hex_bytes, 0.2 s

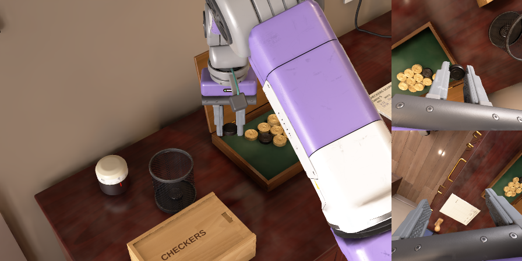R 386 417 580, 0 100 0, -99 0 16, 94. L 25 621 666, 0 100 0, -100 0 6, 27. Camera 743, -4 68 73, 100 6 0

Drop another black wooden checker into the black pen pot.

80080080080080080000094D9D37B68077F284CCE8
